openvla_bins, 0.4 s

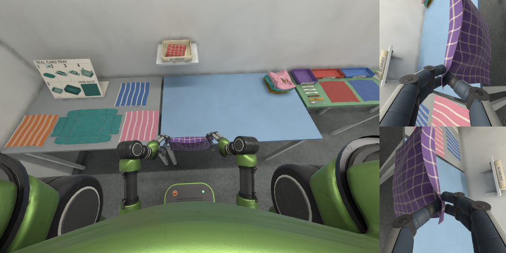R 108 61 739, -54 -35 77, -2 -90 -43, 0, tips 0 -6 143, 12 6 145, -12 7 145. L -124 71 732, 49 -38 78, 2 90 43, 0, tips 0 7 147, 12 -4 147, -12 -5 148. Base. Camera 1673, 0 -48 -88

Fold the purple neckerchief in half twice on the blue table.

127 122 138 124 128 128 1 128 128 128 128 128 128 128 128 128 128 122 138 126 128 128 0 128 128 128 128 128 128 128 128 128 128 128 128
